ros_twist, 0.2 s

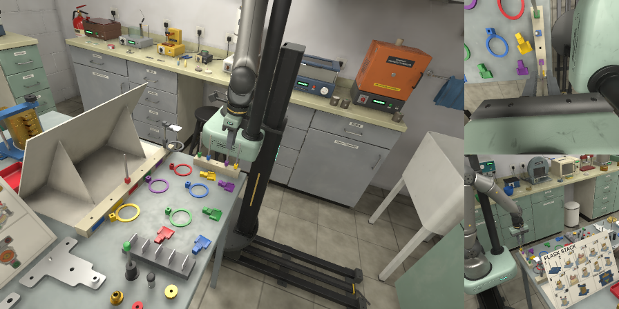R -23 305 134, 2 0 -100, 0 -100 0, 18. Base. Camera -189 986 591, 18 -79 -58, -94 -32 14

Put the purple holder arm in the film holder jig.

twist: {linear: {x: 0.003, y: 0.002, z: -0.025}, angular: {x: 0.00, y: 0.00, z: 0.00}}
gripper: {position: 0.018}
cmd_vel: {linear: {x: 0.000, y: 0.000}, angular: {z: 0.00}}
